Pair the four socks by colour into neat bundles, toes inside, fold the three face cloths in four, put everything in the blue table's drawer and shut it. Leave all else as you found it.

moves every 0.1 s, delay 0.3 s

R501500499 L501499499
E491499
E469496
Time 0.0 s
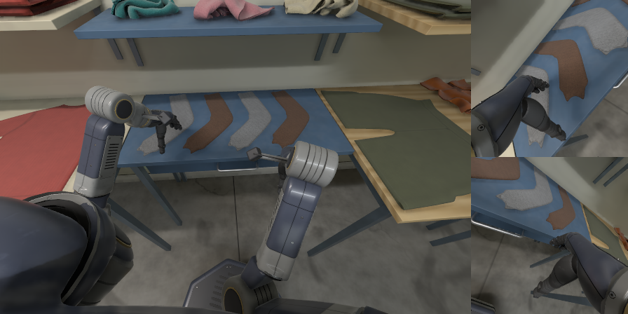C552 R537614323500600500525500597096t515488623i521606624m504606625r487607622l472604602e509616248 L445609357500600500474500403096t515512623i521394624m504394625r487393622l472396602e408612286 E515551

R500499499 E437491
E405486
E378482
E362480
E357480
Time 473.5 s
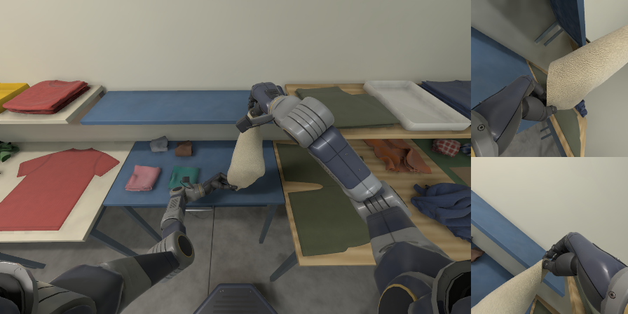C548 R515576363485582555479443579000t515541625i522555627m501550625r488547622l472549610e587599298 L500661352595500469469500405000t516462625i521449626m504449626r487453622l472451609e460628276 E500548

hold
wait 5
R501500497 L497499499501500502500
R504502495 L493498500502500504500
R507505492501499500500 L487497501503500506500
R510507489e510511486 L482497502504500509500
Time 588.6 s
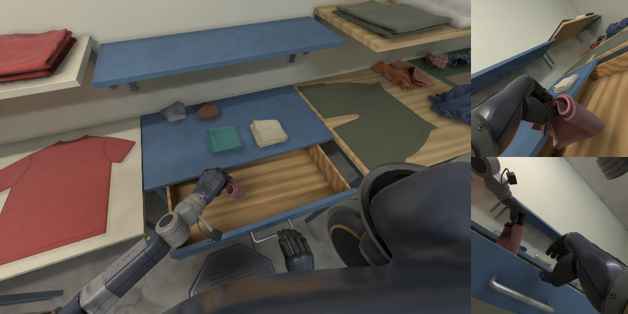C556 R539660274472538588489407536035t515522625i521572625m504572625r488572621l472575609e572596199 L494640320536574557460567438003t518466625i521447626m503450626r487453622l473451609e408623222 E482556

L513501503500506501500e518509500
L514502503500506500500e521509499
L514502502500506500500e523509498
L514502502500507501500e524509500
L519502503500508501500e531510501
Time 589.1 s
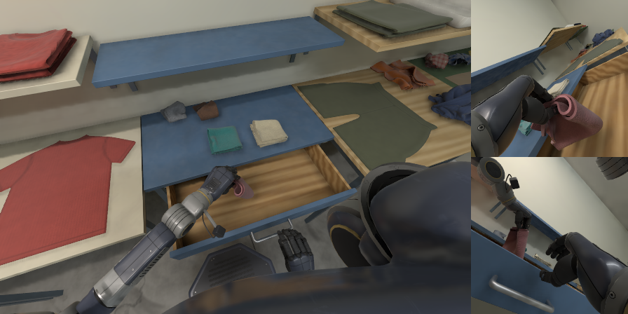C556 R539660275472538588489407536035t515522625i521572625m504572625r488572621l472575609e572595199 L501641321542575552453567442003t518466625i521447626m503450626r487453621l473451609e416627223 E482556

L526504506499511501500e551512501
L531506507499513501500
L533506508500513500500e574504505
L532506509500512500500e562498513
L529506512500511501500e549494521
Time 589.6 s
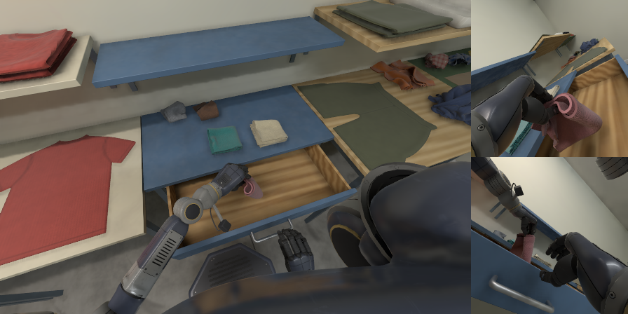C556 R539660275472538588488407536035t515522625i521572625m504572625r488572621l472575609e573595199 L513643323549576544444565449003t519466625i521447627m503450626r487453621l473451609e435633223 E482556

L530509511500511501500e541491523
L529510511500510501500e536489524
L530511510500509501500
L530512510500509501500
L528512509500508500500
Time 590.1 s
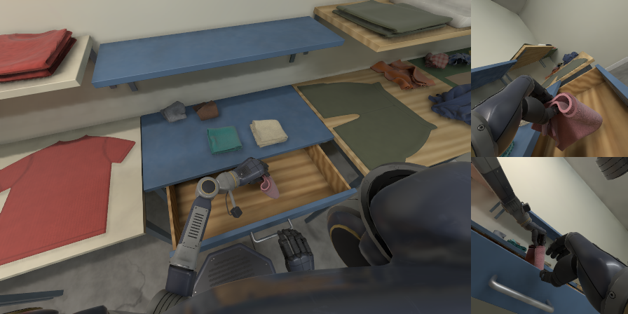C556 R539660274472538588489407536035t515522625i521572625m504572625r488572621l472575609e572595199 L531647328557576532434565463003t519466625i521447627m504451626r487453621l473451609e466632231 E482556

L524511508500507500500
L519508506500505500500
L512505504500503500500
L506503501
hold
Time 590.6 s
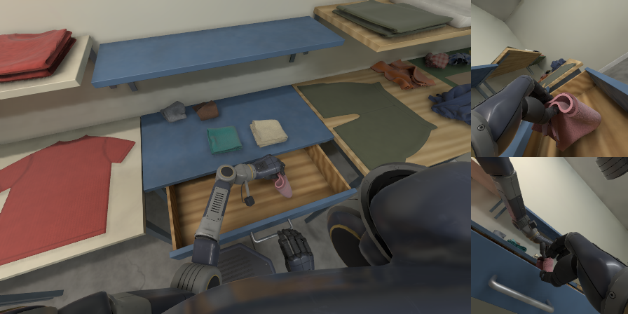C556 R539660274472538588489407536035t515522625i521572625m504572625r488572621l472575609e572595199 L547654333561576522428565475002t520466625i521447627m504451626r487453621l473451609e479625245 E482556

L500499499500500501500
hold
hold
hold
hold
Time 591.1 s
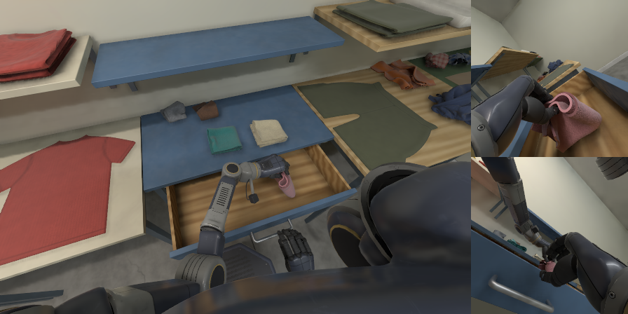C556 R539660274472538588489407536035t515522625i521572625m504572625r488572621l472575609e572595199 L551656334561577520427564477002t520466625i521447626m504451626r487453621l473451609e481623248 E482556

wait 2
L503500501
L508500502500501499500
L514500504
L517501506500500499500
L516503505500500499500
L510505503500500499500
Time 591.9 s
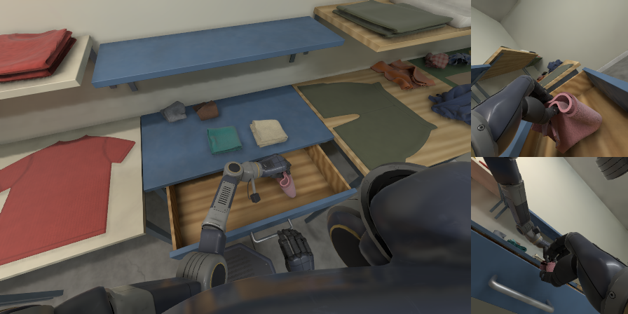C556 R539660274472538588489407536035t515522625i521572625m504572625r488572621l472575609e572595199 L553656335561577520427564477002t520466625i521447626m504451626r487453621l473451609e482622250 E482556

L500509500
L492515497
L487518495
L485517494
L484515494
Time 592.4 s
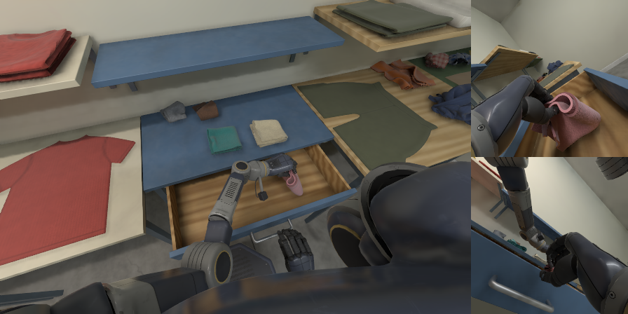C556 R539660274472538588489407536035t515522625i521572625m504572625r488572621l472575609e572595199 L559658337563576519428566477002t520466625i521447627m504451626r487453621l473451609e484618254 E482556

L483514494500500501500
L483514494
L483513494499501501500
L483514495499501502500
L484515495499500502500e496503497
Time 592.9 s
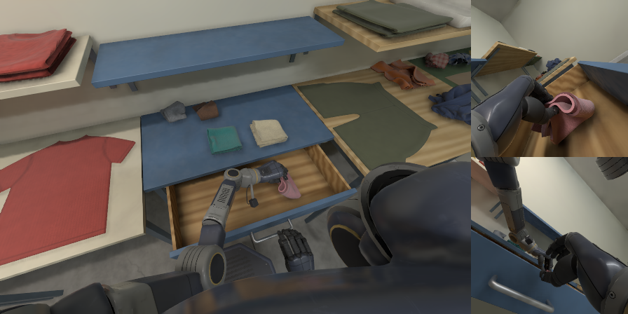C556 R539660274472538588489407536035t515522625i521572625m504572625r488572621l472575609e572595199 L551668334562576520428565477002t520466625i521447626m504451626r487453621l473451609e481621253 E482556

L484515494499500502500e497503496
L484514494500500502500e495503496
L483513494500500502500
L483513494499500502500
L484511495499500502500
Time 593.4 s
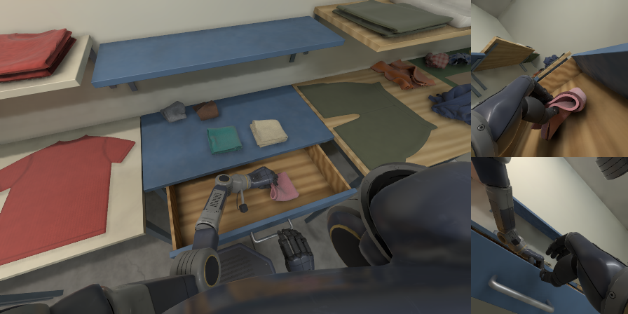C556 R539660274472538588489407536035t515522625i521572625m504572625r488572621l472575609e572595199 L542676332560578518426563476002t520466625i521447626m504451626r487453621l473451609e478624251 E482556

L486509496499500502500
L490506497
L494503497500500501500
L497502498
hold
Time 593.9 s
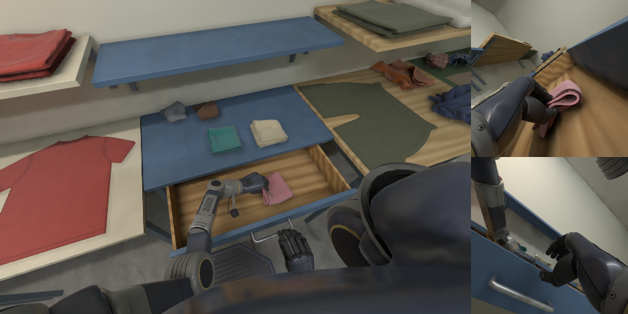C556 R539660274472538588489407536035t515522625i521572625m504572625r488572621l472575609e572596199 L534683329557580518424560476002t520466625i521447626m504451626r487453621l473451609e474626249 E482556

hold
Lt500459479m502512493l499500500
L499499499t498470487i498516493m501503496r499493501l498494501
L499499499500500501500t496495497i500493500m500485501r499483501l497482502
L499499500t495513500i501482500m501480501r500475500l500476501
L500498500t496517500i503481499m501479500r500480500
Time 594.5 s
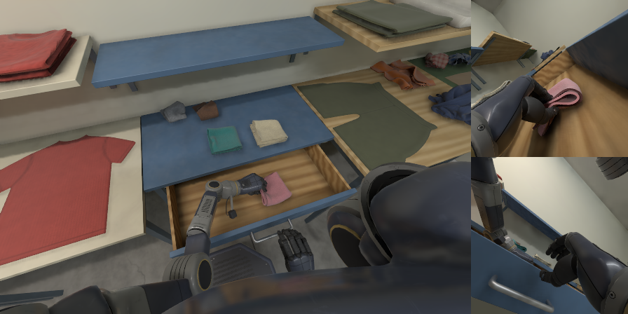C556 R539660274472538588489407536035t515522625i521572625m504572625r488572621l472575609e572596199 L532684328557581518423559476002t520466625i521447626m503451626r487453621l473451609e473626249 E482556

Lt496518500i502483497m502484498r501489499
L499498499499500501500t499508500i501492499m501492499r501495500l501494499
Lt500501500i500499500m500498500
L499498499
hold
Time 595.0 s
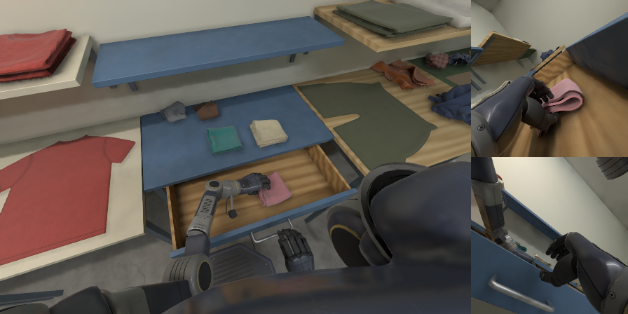C556 R539660274472538588489407536035t515522625i521572625m504572625r488572621l472575609e572596199 L532684328556581518423559476038t515480625i521427626m504427625r487427622l472427610e473627248 E482556

hold
L499499500500500501500
hold
L500499499
L500499499
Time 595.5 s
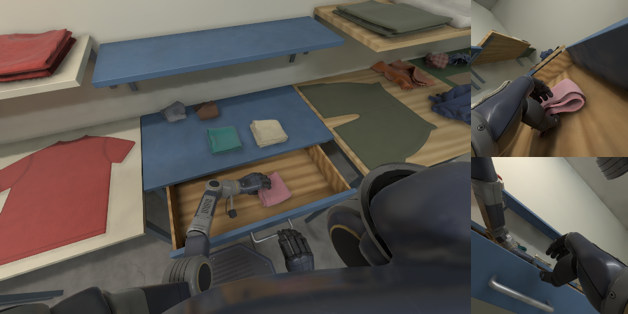C556 R539660274472538588489407536035t515522625i521572625m504572625r488572621l472575609e572595199 L532683328555582517422558475041t515481625i521426625m504425625r488425622l472423610e473627247 E482556

hold
hold
L496499499
L492499497
L487499495
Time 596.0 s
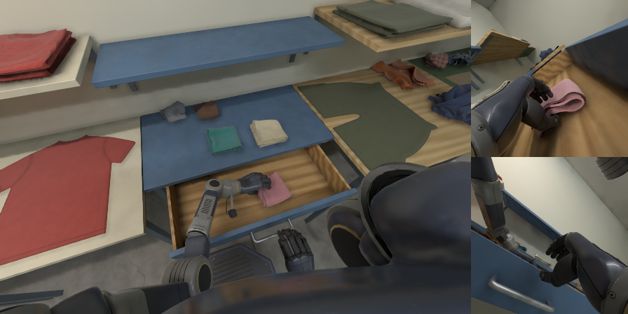C556 R539660274472538588489407536035t515522625i521572625m504572625r488572621l472575609e572595199 L532683328554582517422557475041t515481625i521426625m504425625r488425622l472423610e473627247 E482556

L483498494500501501500
L482497494500500502500
L483495494499500503500
L485490495499500503500
L488487496499500503500
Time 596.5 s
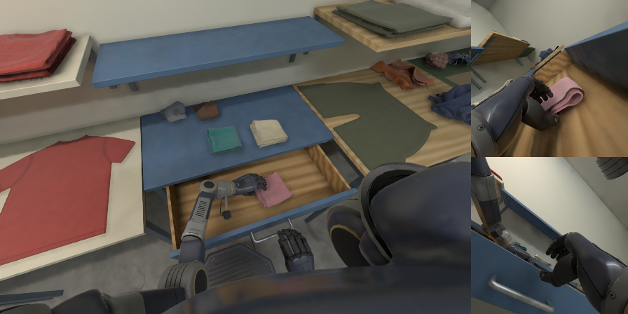C556 R539660274472538588489407536035t515522625i521572625m504572625r488572621l472575609e572596199 L525682326553583517421556475041t515481625i521426625m504425625r488425622l472423610e471628244 E482556

L492489497499500503500
L495492499499500502500
L498496499
hold
hold
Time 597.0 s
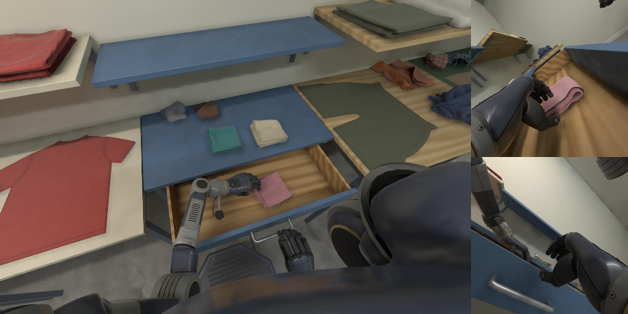C556 R539660274472538588489407536035t515522625i521572625m504572625r488572621l472575609e572596199 L519677324548586515418551474041t515481625i521426625m504425625r488425622l472423610e467631239 E482556

hold
R500496500t500495499i500505500m500505500r500506500l500505500 L497494499500500501500
R500492500 L494487498500499501500
R501487501 L490478497500497501500
R501481502t500498500 L486469496500495501500
R501477503 L481463494499494502500
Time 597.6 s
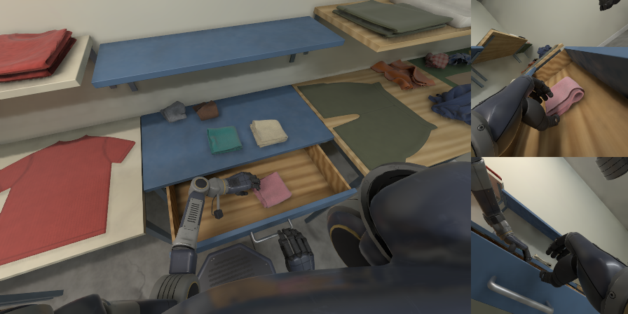C556 R539659275472538588489407536040t515520624i521574625m504575625r488575621l472577609e572595199 L518675324547587515417550474041t515481625i521426625m504425625r488425622l472423610e466631238 E482556

R501476504 L478462494499493502500
R500480505e519486503 L480469495500493501500
R499484505502500500500e544494521 L483478496500493500500
R500487504501500500500e563501543 L484481497500493500500
R501488505e554500543 L479481497500492500500
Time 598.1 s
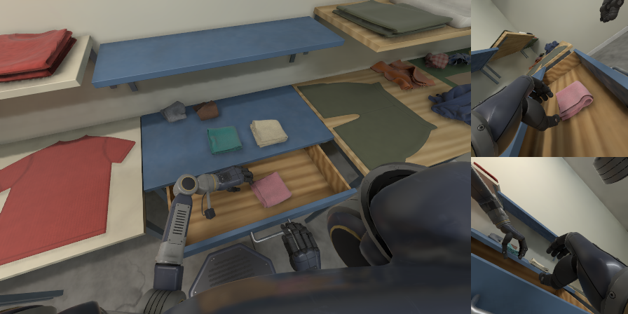C556 R540648277472538588488407536045t515516624i521577625m504577625r488578621l472580609e575586196 L508657322543588520419547464041t515481625i521426625m504425625r488425622l472423610e459633231 E482556

R500488507e536501536 L473481496500489500500
R498487508499501500500e528500532 L468481496500487500500
R497487509e523500531 L466482497500486500500
R498488510500500499500e519500528 L466483499500484500500
R498488511e515500526 L466484500500483500500e473496484
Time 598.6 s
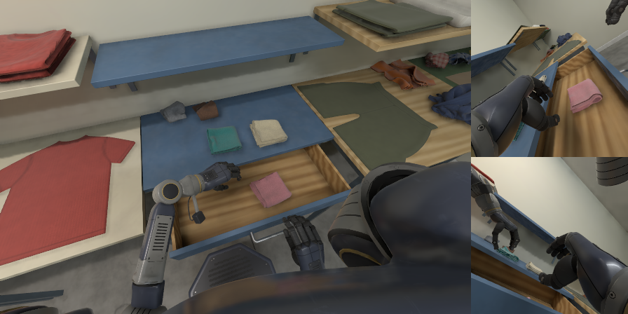C556 R540641280472538588489407536045t515516624i521577625m504577625r488578621l472580609e600585213 L496646320538588527427547451041t515481625i521426625m504425625r488425622l472423610e448634224 E482556

R498489512499500500500e513500524 L465486501500483499500e475494484
R497490513e511500522 L465487501500482499500
R496491513e509501520 L464488502500482500500
R496491514500500499500e507501519 L465489502500482501500
R497491515499500499500e507499519 L466490503500482501500
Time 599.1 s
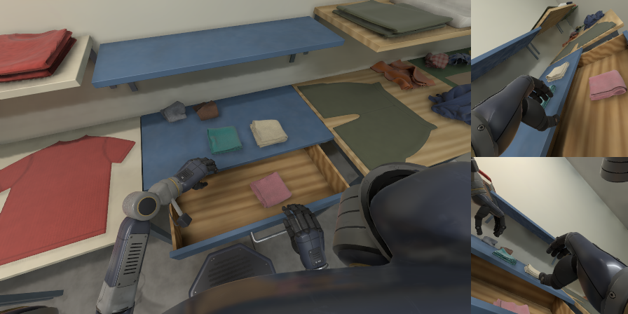C556 R539634286472539588488408537045t515516624i521577625m504577625r488578621l472580609e610585229 L476637320529588537446547430041t515481625i521426625m504425625r488425622l472423610e434632215 E482556

R497491516e505500517 L467491504500483500500
R496491517e504501516 L467493504500484500500
R495491518499500500500e504500515 L468493504500484500500
R495491519e503499511 L469494505500484500500
R494492521e501501507 L469494507500484501500
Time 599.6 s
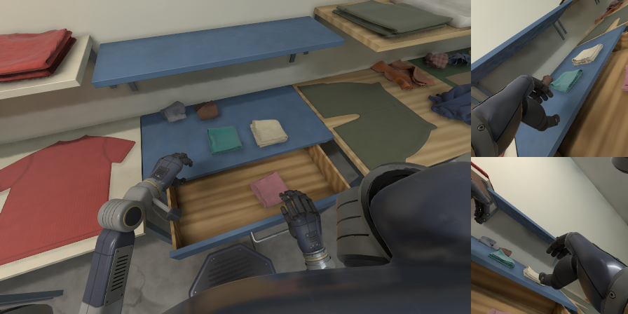C556 R537630295472541587487409539045t515516624i521577625m504577625r488578621l472580609e615585240 L457631323515588544472547416041t515481625i521426625m504425625r488425622l472423610e431630209 E482556

R493492524e500503506 L469494508500483501500
R493492526499500500500e499504507 L469494508500483500500
R492493527e500505508 L469495509500484500500
R491493528499500499500e498507506 L470496510500484501500
R492493527e497508505 L473497510500486501500
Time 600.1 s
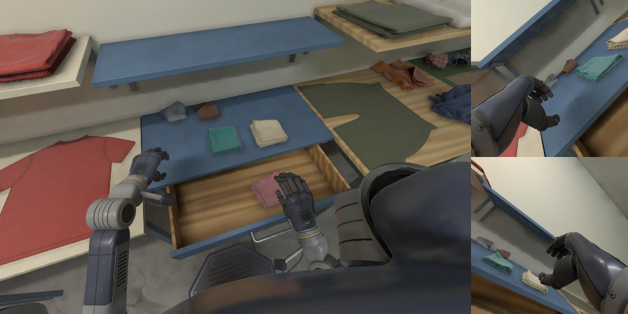C556 R534625308472542587487409540045t515516624i521577625m504577625r488578621l472580609e616585246 L439628326500588547500547412041t515481625i521426625m504425625r488425622l472423610e437632211 E482556

R493494523e497509505 L476498508500488500500
R495496516e498507504 L483499506500491500500
R497498509499501500500e498505502 L490499503500494500500
R499499504e499502501 L495499501
Re500501500 L498499499501499501500
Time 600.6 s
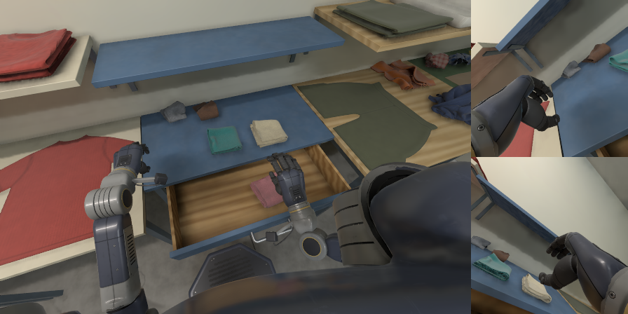C556 R530622321473543586486410541045t515516624i521577625m504577625r488578621l472580609e615589249 L425627331489589545522546414041t515481625i521426625m504425625r488425622l472423610e446634220 E482556

hold
L500499499500500500500
R499499499
L500500499
hold
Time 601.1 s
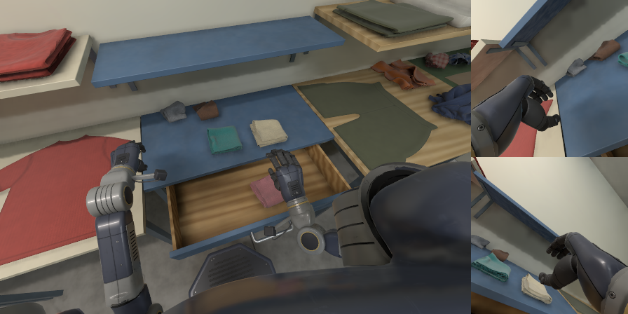C556 R530622324473544586487410542045t515516624i521577625m504577625r488578621l472580609e615590250 L422626332486588545526547416041t515481625i521426625m504425625r488425622l472423610e448634222 E482556

hold
R500499498
hold
hold
hold
R499500498
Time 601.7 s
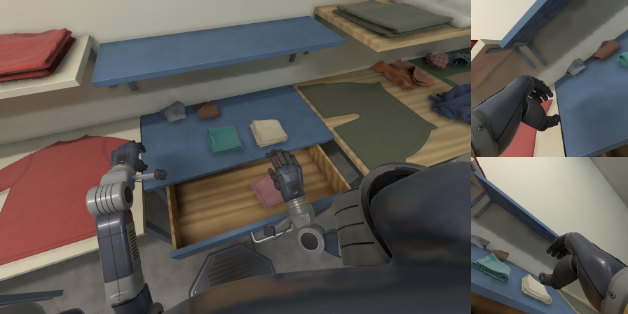C556 R529622324473544586487410542045t515516624i521577625m504577625r488578621l472580609e615590250 L422626332486588544526547416041t515481625i521426625m504425625r488425622l472423610e449634223 E482556

R497501498500499500500
R493503497499498501500e497505495
R487506495497497502500e494509490
R482510492496496502500e491512488
R476512491496494503500e488516486
R471512490495492503500e485519483
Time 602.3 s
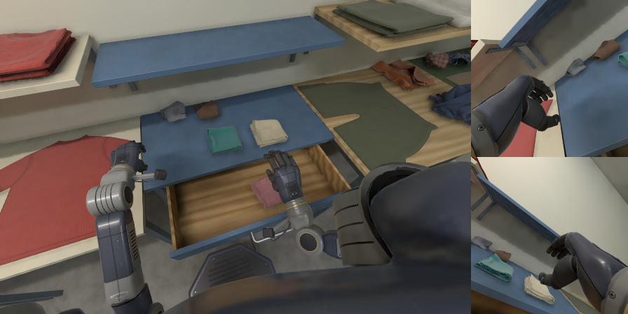C556 R527623323471545584487411543045t515516624i521577625m504577625r488578621l472580609e614591249 L422626332486588544526547416041t515481625i521426625m504425625r488425622l472423610e448634223 E482556

R465512489494491503500e481521482
R459512490493490504500e477524482
R454511491494489504500e472526483
R451508492494488504500e468527484
R448506494495487503500e464528487
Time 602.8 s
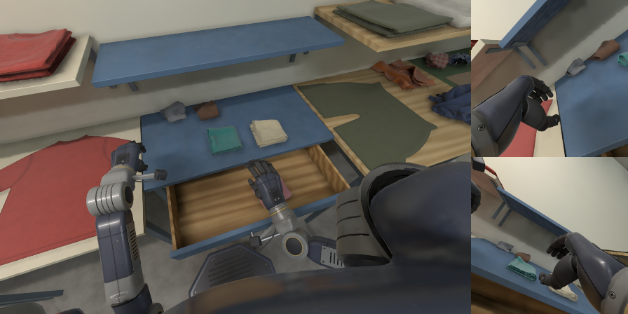C556 R510630318458551575485415550045t515516624i521577625m504577625r488578621l472580609e606601240 L422626332486588544526547416041t515481625i521426625m504425625r488425622l472423610e448634223 E482556

R446504498496486501500e460529492
R446501502496486500500e457528497
R449500507497486498500e455526503
R453499514498486495500e455525510
R459498519499487493500
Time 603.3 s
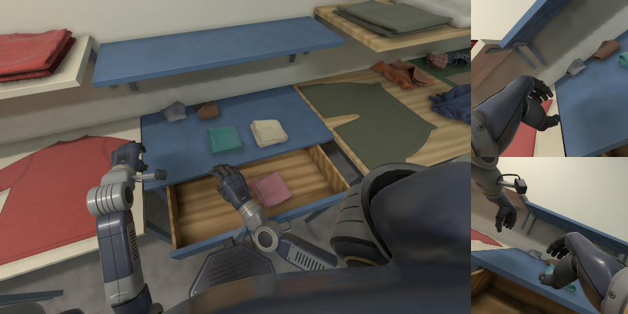C556 R481634315440555558477419553045t515516624i521577625m504577625r488578621l472580609e587617233 L422626333486588544526547416041t515481625i521426625m504425625r488425622l472423610e449634223 E482556

R466496522498489491500e459519523
R474496525497491489500e461515526
R486499532497494486500e467512532
R498501536497497484500e474510537
R508503537494501483500
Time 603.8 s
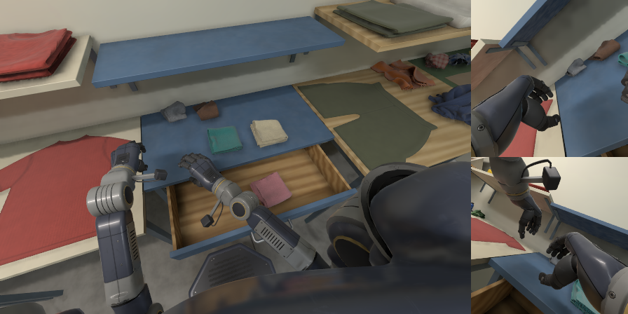C556 R458634325436565540455425549045t515516624i521577625m504577625r488578621l472580609e563630239 L422627332486588544526547416041t515481625i521426625m504425625r488425622l472423610e449634223 E482556

R513505531490505486500
R515506523488509489500e496500531
R517507518488512491500e502498529
R523507519490515492500e505497526
R526506519491517493500e506497523
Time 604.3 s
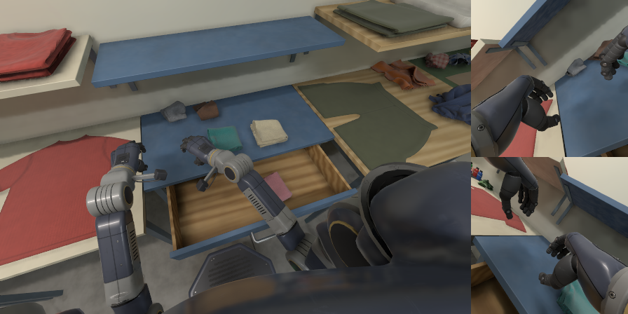C556 R460637342457585530437448558045t515516624i521577625m504577625r488578621l472580609e550634259 L422626332486588544526547416041t515481625i521426625m504425625r488425622l472423610e449634222 E482556

R529505520493518493500e508496522
R530503519496518493500e509496520
R530502517497517494500e509496517
R527501515498516496500e509496514
R524500512500514497500e509496512
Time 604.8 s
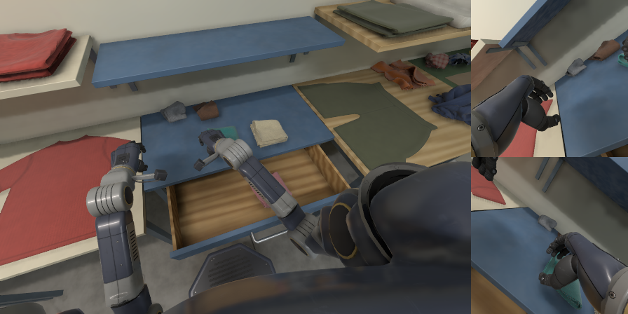C556 R473641352476594524451467581045t515516624i521577625m504577625r488578621l472580609e552633272 L422627332486588544526547416041t515481625i521426625m504425625r488425622l472423610e448634222 E482556

R521500509500511497500e508497509
R516499507500508498500e505497507
R509499504500505498500e503498505
R504499501e502499503
Re501500501
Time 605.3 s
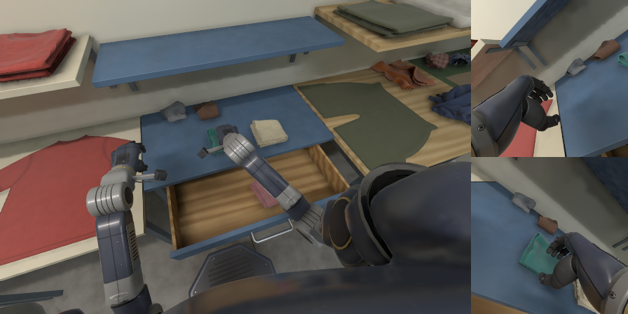C556 R489642361492596526475473593045t515516624i521577625m504577625r488578621l472580609e557631279 L422627332486588544526547416041t515481625i521426625m504425625r488425622l472423610e448634222 E482556

hold
hold
R499507500499500500500
R499514502498500500500
R499517503498500500500
R499516503498500499500
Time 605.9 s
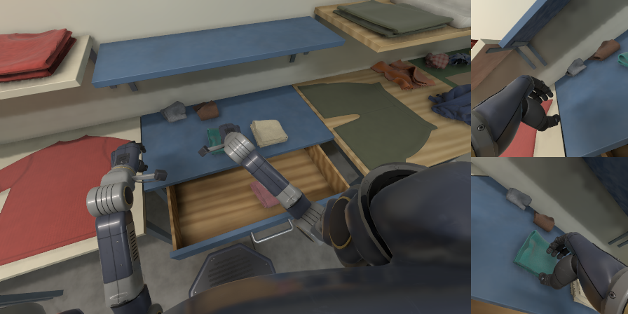C556 R491642362494596526477473594045t515516624i521577625m504577625r488578621l472580609e558631280 L422627332486588544526547416041t515481625i521426625m504425625r488425622l472423610e448634222 E482556

R499516502497500499500
R499515502
R500509501499500500500
hold
hold
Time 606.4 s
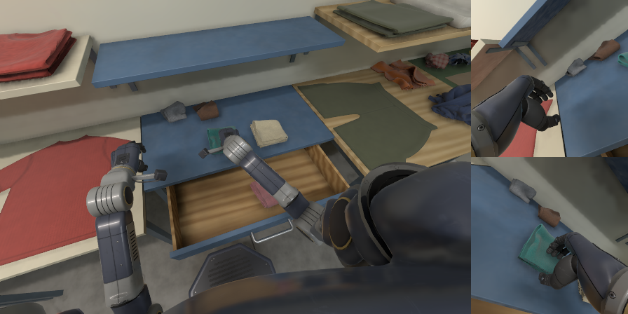C556 R490651363495597522477478595045t515516624i521577625m504577625r488578621l472580609e557631280 L422627332486588544526547416041t515481625i521426625m504425625r488425622l472423610e448634222 E482556

hold
hold
hold
R501500500
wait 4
R500500499
R500501499
hold
R501501499
hold
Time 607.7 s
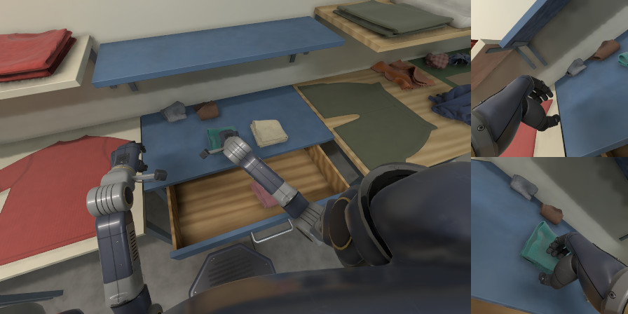C556 R490653364495598521477479595045t515516624i521577625m504577625r488578621l472580609e557631280 L422627332486588544526547416041t515481625i521426625m504425625r488425622l472423610e448634222 E482556

R500501499
hold
hold
R501501499m499500500
hold
